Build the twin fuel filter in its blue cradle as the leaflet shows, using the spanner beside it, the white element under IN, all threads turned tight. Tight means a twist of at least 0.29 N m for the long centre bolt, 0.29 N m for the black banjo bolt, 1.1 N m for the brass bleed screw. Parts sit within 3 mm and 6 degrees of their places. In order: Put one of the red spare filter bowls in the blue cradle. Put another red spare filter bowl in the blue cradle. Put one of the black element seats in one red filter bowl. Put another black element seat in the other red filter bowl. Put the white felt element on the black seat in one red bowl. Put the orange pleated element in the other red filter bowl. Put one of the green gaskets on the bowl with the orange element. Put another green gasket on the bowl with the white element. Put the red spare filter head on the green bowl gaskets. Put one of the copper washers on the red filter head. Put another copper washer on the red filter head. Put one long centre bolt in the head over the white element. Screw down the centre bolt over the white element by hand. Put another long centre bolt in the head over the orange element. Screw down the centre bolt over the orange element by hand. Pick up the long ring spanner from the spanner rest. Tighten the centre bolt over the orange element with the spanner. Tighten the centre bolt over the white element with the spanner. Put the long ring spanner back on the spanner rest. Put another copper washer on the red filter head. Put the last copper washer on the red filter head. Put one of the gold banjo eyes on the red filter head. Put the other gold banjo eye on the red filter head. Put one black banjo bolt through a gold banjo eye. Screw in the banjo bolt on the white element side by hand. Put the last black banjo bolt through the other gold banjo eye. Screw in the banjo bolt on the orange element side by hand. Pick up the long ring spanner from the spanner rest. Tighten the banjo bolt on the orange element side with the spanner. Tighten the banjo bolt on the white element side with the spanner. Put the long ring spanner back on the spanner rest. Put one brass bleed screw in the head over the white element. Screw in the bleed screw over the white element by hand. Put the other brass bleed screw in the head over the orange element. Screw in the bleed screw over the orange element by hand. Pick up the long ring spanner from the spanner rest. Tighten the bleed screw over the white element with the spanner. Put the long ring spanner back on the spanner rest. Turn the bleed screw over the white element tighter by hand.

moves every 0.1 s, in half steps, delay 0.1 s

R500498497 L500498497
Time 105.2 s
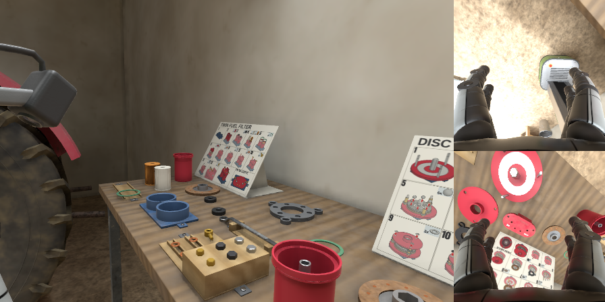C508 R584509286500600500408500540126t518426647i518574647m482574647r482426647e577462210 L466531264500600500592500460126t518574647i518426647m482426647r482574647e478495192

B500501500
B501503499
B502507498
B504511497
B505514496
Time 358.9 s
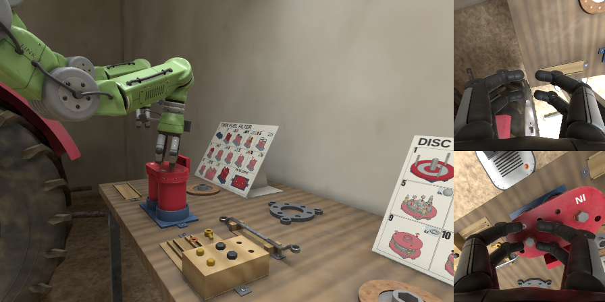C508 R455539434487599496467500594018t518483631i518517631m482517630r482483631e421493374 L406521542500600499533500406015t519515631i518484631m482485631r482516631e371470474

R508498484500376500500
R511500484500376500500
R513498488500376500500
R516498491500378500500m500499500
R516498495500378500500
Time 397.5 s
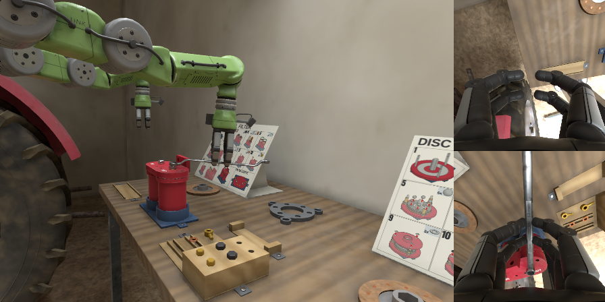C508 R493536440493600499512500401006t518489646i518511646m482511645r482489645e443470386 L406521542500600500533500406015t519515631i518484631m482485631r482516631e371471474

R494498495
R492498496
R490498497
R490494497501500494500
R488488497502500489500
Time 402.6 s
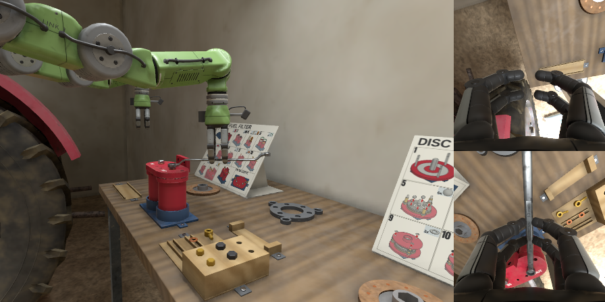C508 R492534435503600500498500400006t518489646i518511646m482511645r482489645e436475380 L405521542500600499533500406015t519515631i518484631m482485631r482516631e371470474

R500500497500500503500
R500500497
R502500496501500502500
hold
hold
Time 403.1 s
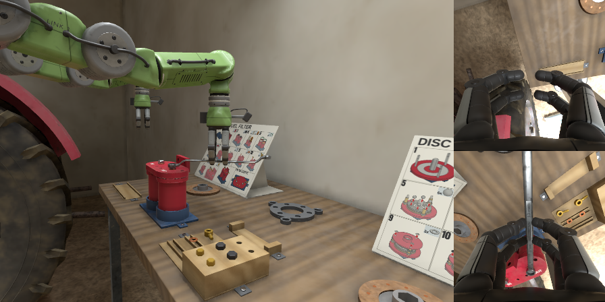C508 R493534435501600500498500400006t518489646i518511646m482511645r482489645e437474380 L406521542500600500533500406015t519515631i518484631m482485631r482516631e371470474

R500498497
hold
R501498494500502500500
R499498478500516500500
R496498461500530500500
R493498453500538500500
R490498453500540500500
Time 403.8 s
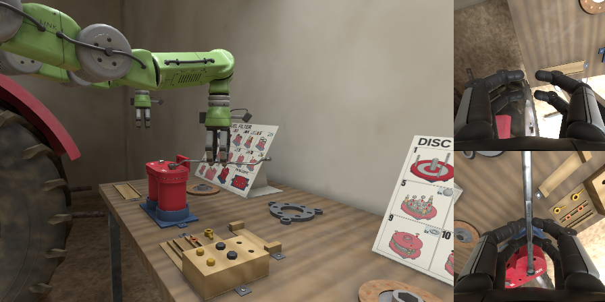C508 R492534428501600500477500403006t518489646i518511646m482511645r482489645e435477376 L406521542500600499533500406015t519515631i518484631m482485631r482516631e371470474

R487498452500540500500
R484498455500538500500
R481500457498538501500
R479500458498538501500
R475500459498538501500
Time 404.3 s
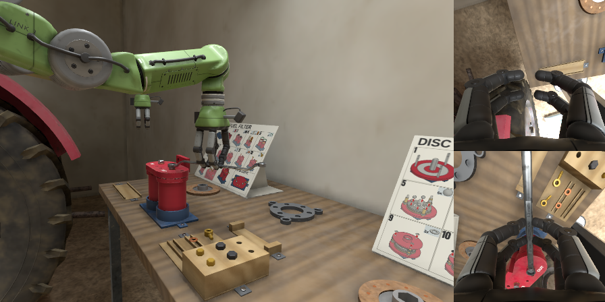C508 R488534419501600500448500415005t518489646i518511646m482511645r482489645e429481368 L406521542500600499533499406015t519515631i518484631m482485631r482516631e371470474

R472500459498540501500
R469498461500540500500
R466500465500538500500
R466500468498538501500
R462500469498538501500
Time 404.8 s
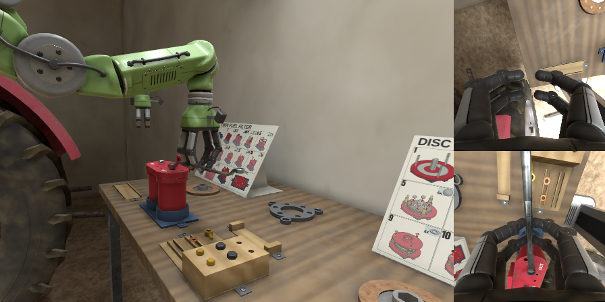C508 R480534410501600500421501438005t518489646i518511646m482511645r482489645e421485361 L406521542500600499533500406015t519515631i518484631m482485631r482516631e371470474

R460500473498538501500
R458500474498538501500
R455500476500536503500
R453500480500536503500
R452500483498536501500
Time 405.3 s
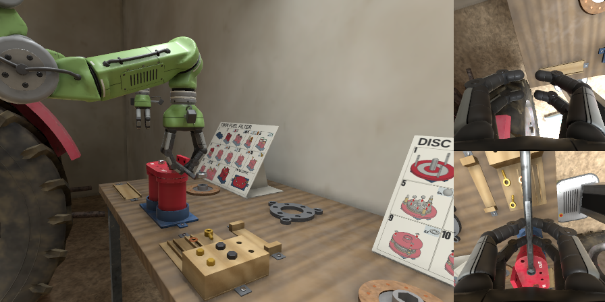C508 R470534405501600500405501468006t518489646i518510645m482511645r482489645e413488354 L406521542500600499533500406015t519515631i518484631m482485631r482516631e371470474

R452500486498534501500
R466500491500522503500
hold
hold
R490500497
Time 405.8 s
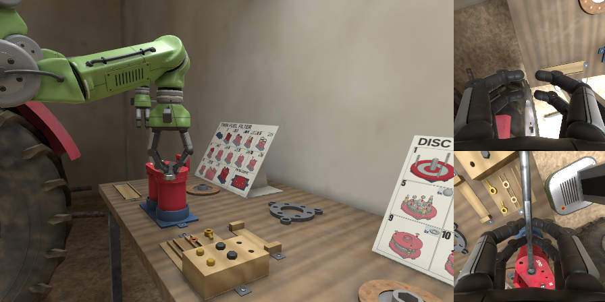C508 R465534403500600499401500484006t518488646i518510645m482511645r482489645e409489352 L406521542500600499533500406015t519515631i518484631m482485631r482516631e371470474

R493500498
R506502498501490502500
R519502498504480502500
R516500498504484502500
R509498498504494502500
R505496496506498501500
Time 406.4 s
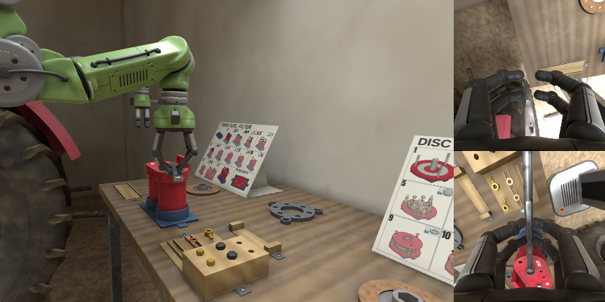C508 R467535403499600501403499475006t518489646i518511645m482511645r482489646e411489353 L405521542500600499533500406015t519515631i518484631m482485631r482516631e371470474

R502496493506498501500
R501496494506498501500
R499494498506498501500
R499492498
R500490497503500500500
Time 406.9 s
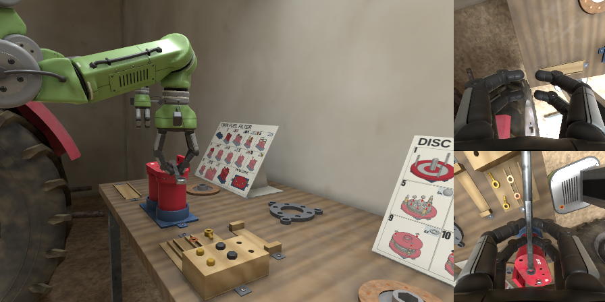C508 R468534403498600506403500475006t518489646i518511645m482511645r482489645e411489352 L406521542500600500533500406015t519515631i518484631m482485631r482516631e371470474

R500494497503500500500
R500496497503500500500
hold
hold
R467494520500512500500e489496498 Le501502502
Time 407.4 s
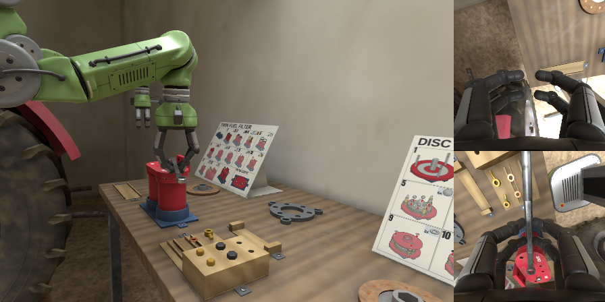C508 R468533403498600508403500475006t518489646i518511645m482511645r482489645e411489352 L406521542500600500533500406015t519515631i518484631m482485631r482516631e371470474

R438490541500524500500
R424490549500530500500
R426492548500530500500
R432494546500528500500
R439498543501524502500
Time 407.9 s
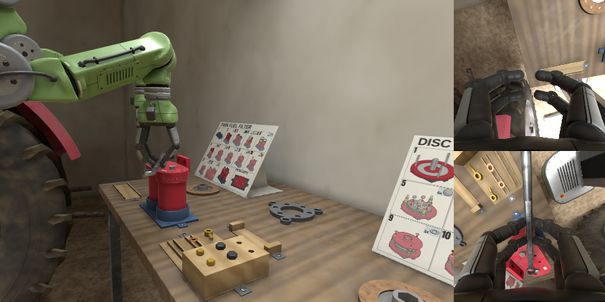C508 R452531414500600507400501496006t518489646i518511645m482511645r482489645e406491351 L405521542500600500533500406015t519515631i518484631m482485631r482516631e371471474

R448510534501522502500
R459520525501516502500
R475514514501510502500
R490504503
hold
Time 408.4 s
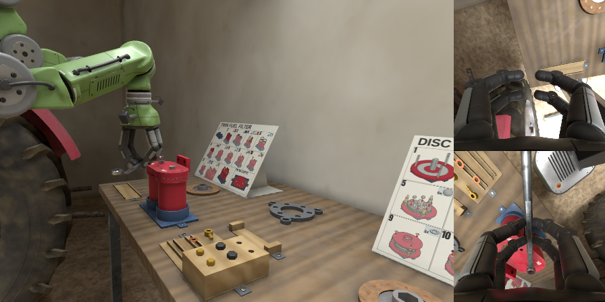C508 R442534422501600507401500512006t518489646i518511645m482511645r482489645e405493352 L406521542500600500533500406015t519515631i518484631m482485631r482516631e371471474

hold
R500504497500502500500
R500510500500506500500
R498510501
R499506498502502499500
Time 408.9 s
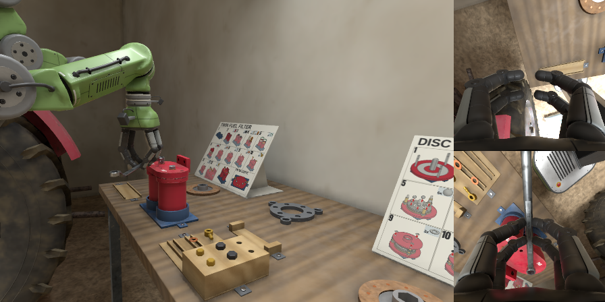C508 R442536422501600507401500514006t518489646i518511645m482511645r482489645e405494352 L406521542500600500533500406015t519515631i518484631m482485631r482516631e371471474

R499504498
R500500503
R501498504
R502498506497500500500
R501494504493500500500
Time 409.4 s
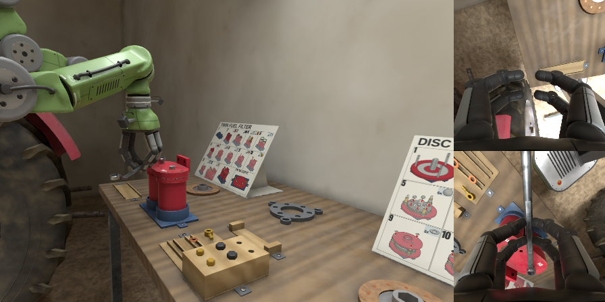C508 R442537423501600508401500514006t518489646i518510645m482511645r482489645e406494353 L406521542500600500533500406015t519515631i518484631m482485631r482516631e371471474

R500486503488500501500
R500482503487500502500
R500482503487500502500
R500486500490500500500
R500490497493500500500
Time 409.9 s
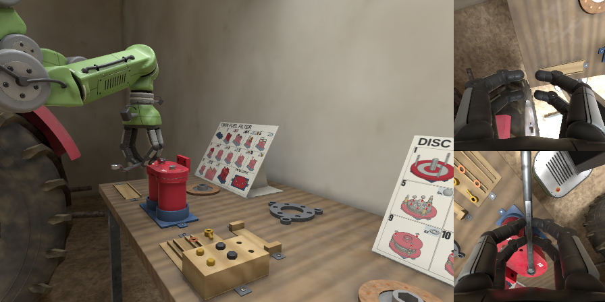C508 R442534424500600497401500514005t518489646i518510645m482511645r482489645e408490359 L406521542500600500533500406015t519515631i518484631m482485631r482516631e371471474

R500498493498500501500
R498502491503502500500
R498504494504502499500
R500502497
R500502497503500500500
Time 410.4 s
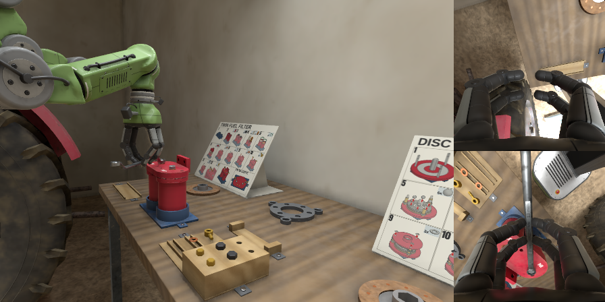C508 R442534424500600497401500515006t518489646i518510645m482511645r482489645e408490358 L406521542500600499533500406015t519515631i518484631m482485631r482516631e371471474

R499500496
R499500496502500499500
hold
hold
hold
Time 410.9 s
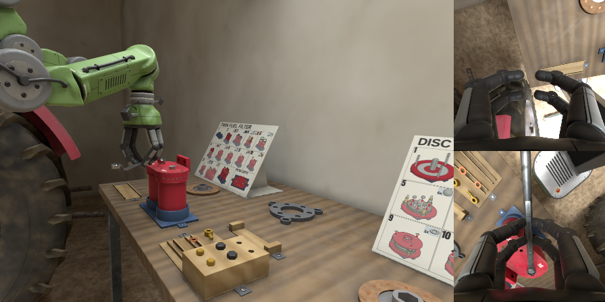C508 R442534423500600498401500514006t518489646i518510645m482511645r482489645e408491358 L406521542500600499533500406015t519515631i518484631m482485631r482516631e371471474

R482498499500516500500
R464498505500532500500
R456498508500540500500
R456498511500540500500
R458498514500540500500i500462474
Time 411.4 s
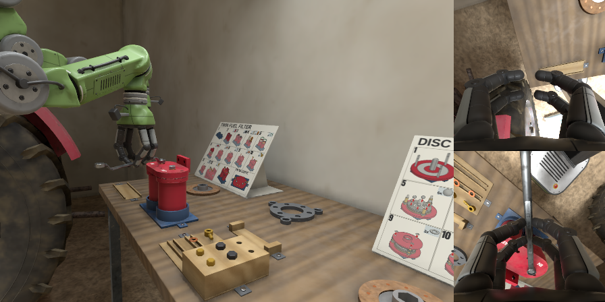C508 R435534425500600498407501536006t518489646i518510645m482511645r482489645e406493358 L406521542500600499533500406015t519515631i518484631m482485631r482516631e371471474

R460498517500540500500
R461498521501540502500
R462498523501538502500
R465496526501538502500
R467498530500540500500
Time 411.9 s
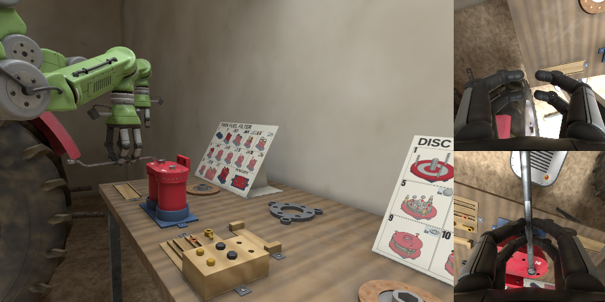C508 R425534431499600498425501566006t518489646i518510645m482511645r482489645e405495362 L406521542500600500533500406015t519515631i518484631m482485631r482516631e371471474

R470498530500540500500
R472496533500538500500
R475496536501538502500
R478496537503540500500
R481496539503540500500
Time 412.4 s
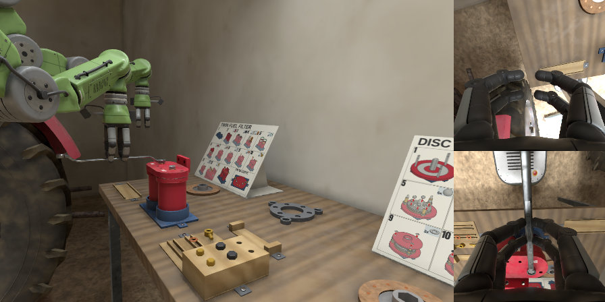C508 R418534440499600498452501588006t518489646i518510645m482511645r482489645e405496370 L406521542500600500533500406015t519515631i518484631m482485631r482516631e371471474

R484496542501540502500
R487496542500538500500
R489496543502538499500
R493496545503538500500
R497494547503536500500
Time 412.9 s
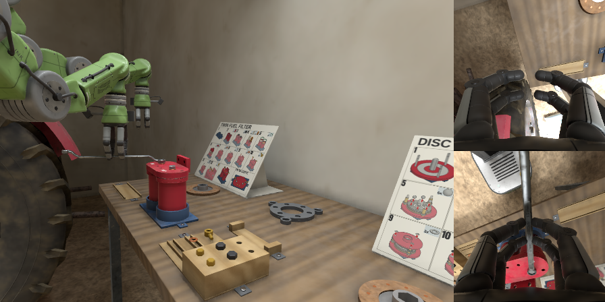C508 R414535451499600499485501599006t518488646i518510645m482511645r482489645e405495380 L406521542500600500533500406015t519515631i518484631m482485631r482516631e371471474

R500494547503536500500
R503494545503534500500
R506494531503522500500
R504494515t500529483i500464475m500464477
hold
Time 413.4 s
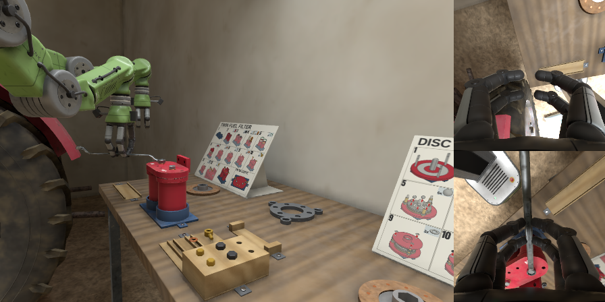C508 R414534460498600499512501599006t518488646i518510645m482510645r482489646e406493387 L406521542500600500533500406015t519515631i518484631m482485631r482516631e371471474

hold
R500496490502490496500
R497498480502484496500
R498498481501486494500
R500496487
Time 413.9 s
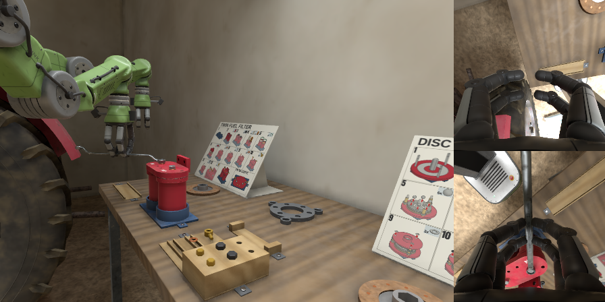C508 R413534458500600500505500600006t518489646i518510645m482511645r482489646e405495384 L406521542500600499533499406015t519515631i518484631m482485631r482516631e371471474

R500496493499498496500
R498496497501500494500
R498496497501500494500
R499496496499500496500
R500492497499500496500
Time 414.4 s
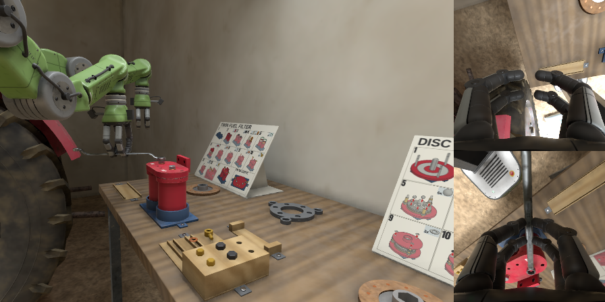C508 R413534457504600500504500600006t518489646i518510645m482511646r482489646e404495384 L406521542500600500533500406015t519515631i518484631m482485631r482516631e371471474

R498490497499500496500
hold
hold
hold
R524466485500484500500
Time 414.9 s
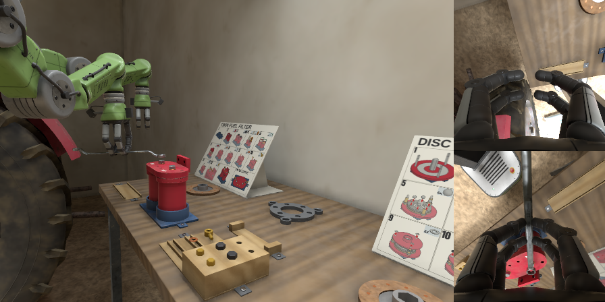C508 R413533457507600499504500600006t518489646i518510645m482511646r482489646e403494384 L406521542500600499533500406015t519515631i518484631m482485631r482516631e371471474

R551436472498468501500
R576444458498454501500
R592474449496446501500
R600494443496440501500
R601502445496438501500
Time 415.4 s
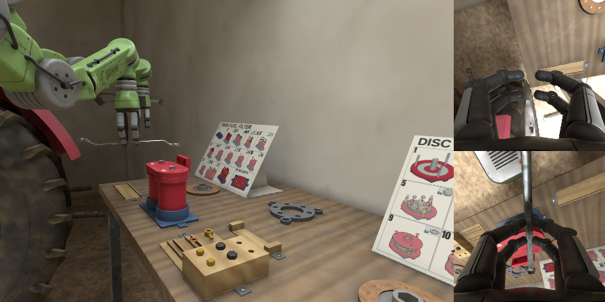C508 R433523447505600500463502593006t518489646i518510645m482511645r482489646e410489377 L406521542500600499533500406015t519515631i518484631m482485631r482516631e371471474

R599508446496438501500
R599508446496438501500
R599508446496438501500
R599508446496440501500
R598508444497440502500
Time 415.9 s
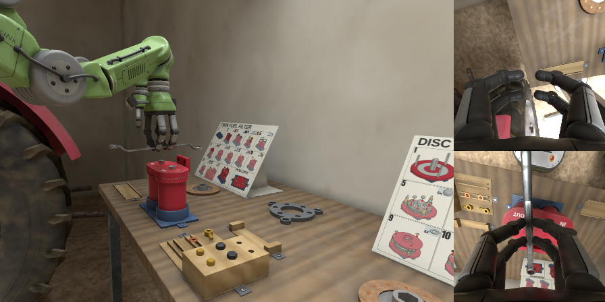C508 R456526435504600499422503563006t518489646i518510645m482511645r482489646e418487371 L406521542500600499533500406015t519515631i518484631m482485631r482516631e371471474

R599508446498438501500
R599508446498438501500
R599506446498438501500
R599506446500438500500
R598508447500440500500
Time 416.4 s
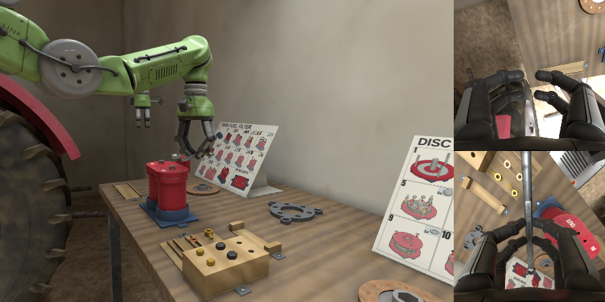C508 R483529421501600499401501512006t518489646i518510645m482511645r482489646e429483369 L406521542500600500533500406015t519515631i518484631m482485631r482516631e371471474

R595510447500440500500
R593516448500442500500
R584530452500448500500
R573544461499456498500
R554558469499464498500
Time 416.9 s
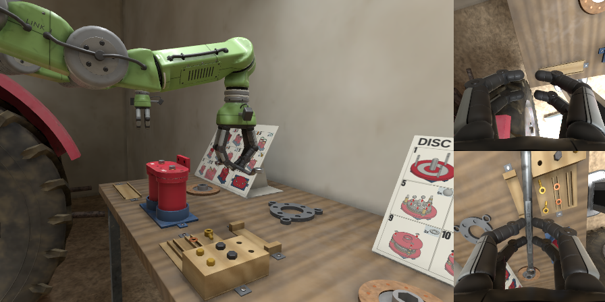C508 R507535408500600499408499462006t518489646i518510645m482511645r482489646e442479368 L406521542500600500533500406015t519515631i518484631m482485631r482516631e371471474

R539568479500474500500
R522574486502484499500
R511574492500492497500
R502574496
R500572500
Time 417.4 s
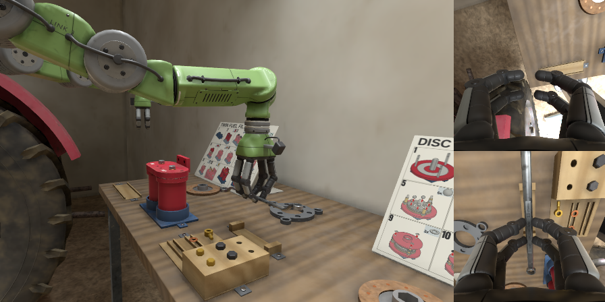C508 R515554403499600498416498446006t518489646i518510645m482511645r482489646e448482369 L406521542500600500533500406015t519515631i518484631m482485631r482516631e371471474

R498574501
R497570500
R496548501
R497524500
R497510500
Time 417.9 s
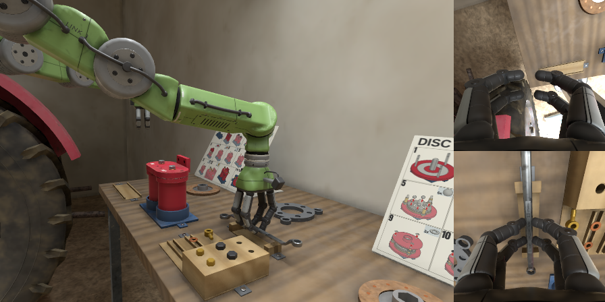C508 R516570404500600498416498446006t518489646i518510645m482511645r482489646e450484370 L406521542500600500533500406015t519515631i518484631m482485631r482516631e371471474

R497506500502500499500
hold
R497500500
hold
hold
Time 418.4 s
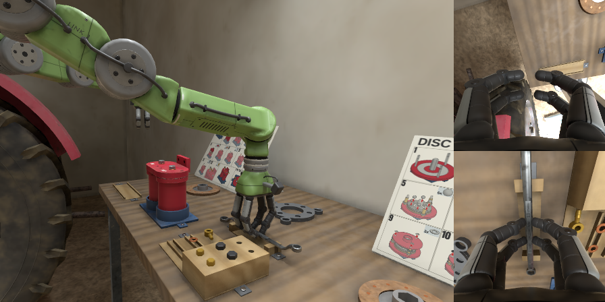C508 R515572404500600499416499446006t518489646i518510645m482511645r482489645e450484370 L406521542500600500533500406015t519515631i518484631m482485631r482516631e371471474

Rt500522488i500471484m500471484r500530483
Rt500508497i500489496m500489496r500511496
Rt500499500i500501500m500500501r500499500
Rt500499500m500501500
Rt500498499i500501499m500501499r500499499
Rt500498499i500501499m500502499r500499499
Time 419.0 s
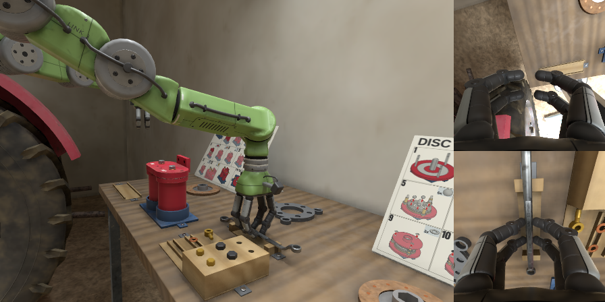C508 R515572404500600499416499446011t518486646i518513646m482513646r482487646e450484370 L406521542500600500533500406015t519515631i518484631m482485631r482516631e371471474

Rt500495500i500506500m500505500r500495500
Rt500494501i500507501m500507501r500493501
Rt500496501m500505501
Rr500497501
R498496497i500501500
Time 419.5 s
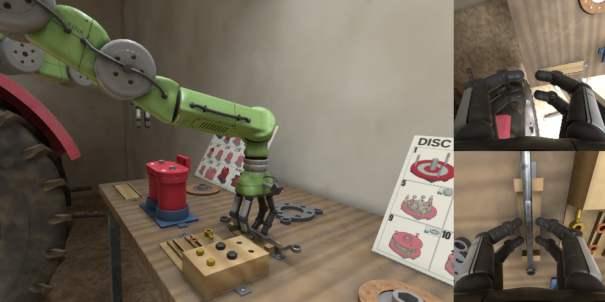C508 R515572404500600498416499446023t518481646i518519647m482519647r482480646e450484370 L406521542500600500533500406015t519515631i518484631m482485631r482516631e371471474

R498484497
R500470497
R500454497503500500500
R498444497
R496460498503500500500
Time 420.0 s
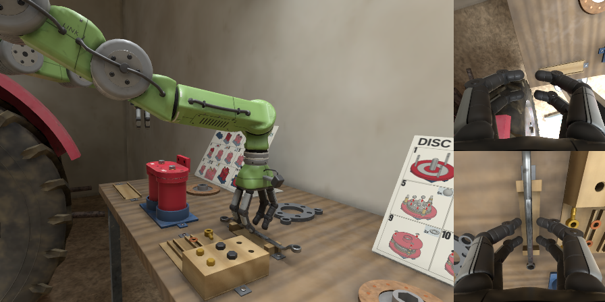C508 R515565404500600500416500446023t518480646i518520646m482519647r482480647e448484368 L406521542500600499533500406015t519515631i518484631m482485631r482516631e371471474

hold
hold
hold
hold
hold
